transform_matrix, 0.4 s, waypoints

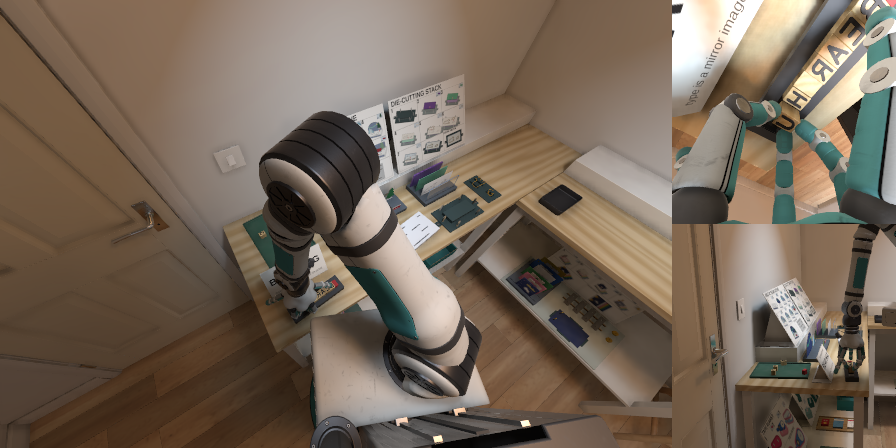R 277 252 871, 0 0 -100, -99 -17 0, 21, tips 0 -19 147, 100 -33 139, 12 16 147, -9 14 146, -106 -35 135. Base. Camera 12 179 1703, 56 -8 -82, -13 -99 0
matrix: 0.168 -0.986 0.000 0.277 -0.986 -0.168 0.000 0.252 0.000 0.000 -1.000 0.871; gripper: 0.021; thumb: 0.000 -0.019 0.147; index: 0.100 -0.033 0.139; middle: 0.012 0.016 0.147; ring: -0.009 0.014 0.146; little: -0.106 -0.035 0.135
base: 0.000 0.000 0.000

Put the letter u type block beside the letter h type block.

matrix: 0.199 -0.980 -0.002 0.278 -0.980 -0.199 -0.002 0.251 0.002 0.002 -1.000 0.862; gripper: 0.006; thumb: 0.000 -0.015 0.145; index: 0.101 -0.033 0.138; middle: 0.009 0.011 0.144; ring: -0.008 0.012 0.145; little: -0.106 -0.035 0.136
